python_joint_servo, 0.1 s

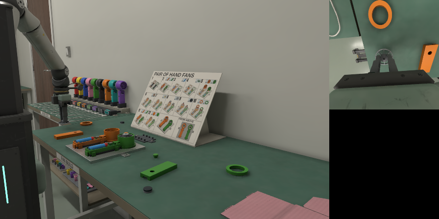R joints 31 30 -16 109 11 43 37, 392 -339 46, 0 -1 -100, -100 0 0, 21. Torso joints 425. Base. Camera -834 82 304, 75 -64 -18, -65 -76 -1
arm.servo_j([0.549, 0.517, -0.272, 1.899, 0.194, 0.744, 0.646])
arm.gripper.move(0.021)
torso.move(0.425)
base.move(0.000, 0.000, 0.000)

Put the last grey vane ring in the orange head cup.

arm.servo_j([0.607, 0.431, -0.296, 1.978, 0.176, 0.754, 0.570])
arm.gripper.move(0.000)
